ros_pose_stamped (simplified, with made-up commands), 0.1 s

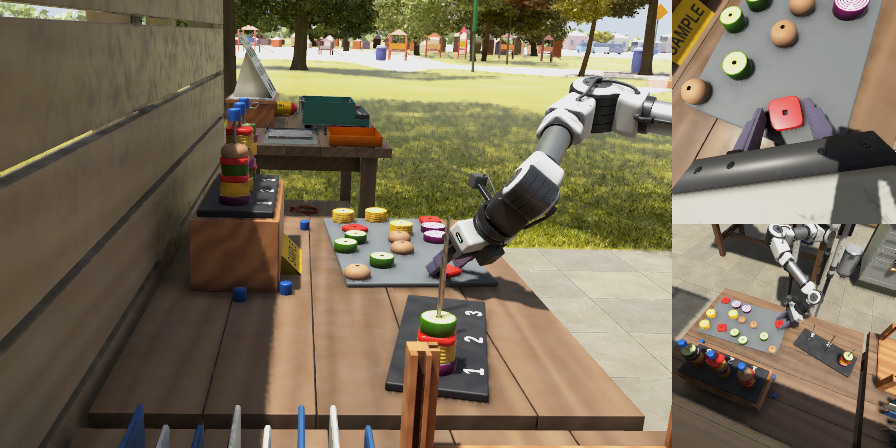R 773 -226 28, 20 -68 -71, -96 -28 0, 53. Base. Camera 1359 780 403, -34 -90 -26, -94 34 3
pose: {position: {x: 0.7731, y: -0.2265, z: 0.0284}, orientation: {x: 0.741, y: -0.552, z: 0.305, w: 0.230}}
gripper: {position: 0.0533}
base: {forward: 0.0000, left: 0.0000, turn_left: 0.000}

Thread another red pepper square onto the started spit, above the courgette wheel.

pose: {position: {x: 0.7730, y: -0.2265, z: 0.0285}, orientation: {x: 0.741, y: -0.553, z: 0.305, w: 0.230}}
gripper: {position: 0.0383}
base: {forward: -0.0001, left: 0.0001, turn_left: 0.000}
